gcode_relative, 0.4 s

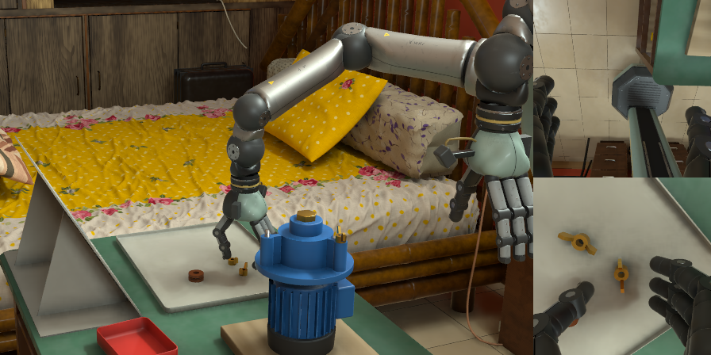R 561 -446 49, 0 -1 -100, -75 66 0, 56, tips 0 -38 145, 23 36 147, 0 35 146, -23 35 146. L 448 212 339, 0 0 -100, 0 -100 0, 126, tips 0 76 145, 23 -74 147, 0 -74 147, -23 -74 147. Base. Camera 1162 1165 781, -36 -88 -31, -93 37 2

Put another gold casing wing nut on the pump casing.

T1 G91 G1 X1.1 Y-0.9 Z-13.8 A0.0 B0.0 C0.0 S39.7
T1 M100 (thumb) 0.0 9.6 0.5
T1 M100 (index) 0.0 -9.4 0.1
T1 M100 (middle) 0.0 -9.1 -0.8
T1 M100 (ring) 0.0 -10.0 0.3
